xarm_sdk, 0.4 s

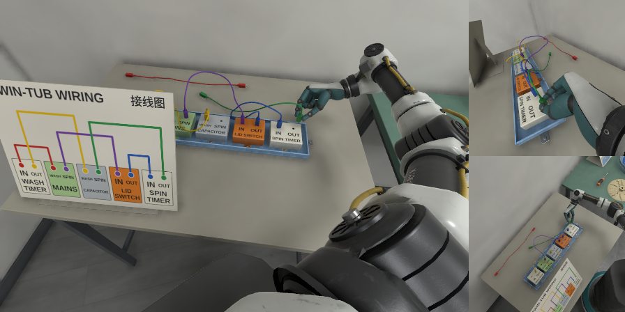R 389 -532 83, -13 75 -65, 99 17 0, 2, tips 16 34 124, 16 58 126, 7 44 65, -10 42 58, -21 41 53. Base. Camera 82 -50 557, 48 -36 -80, -56 -83 3
arm.set_servo_cartesian([389.2, -532.4, 82.5, 179.8, -49.1, 99.9])
arm.set_gripper_position(16)
arm.move_thumb(16.0, 34.3, 124.5)
arm.move_index(15.8, 58.3, 125.7)
arm.move_middle(6.8, 43.9, 65.1)
arm.move_ring(-9.8, 41.7, 58.1)
arm.move_little(-21.3, 40.5, 52.9)
base.move(0.0, 0.0, 0.0)

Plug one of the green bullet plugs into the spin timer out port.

arm.set_servo_cartesian([387.9, -522.4, 78.7, 180.0, -50.6, 99.8])
arm.set_gripper_position(1)
arm.move_thumb(16.0, 42.3, 122.5)
arm.move_index(16.8, 50.3, 122.7)
arm.move_middle(6.7, 44.1, 65.1)
arm.move_ring(-10.0, 41.7, 58.1)
arm.move_little(-20.8, 40.4, 53.3)
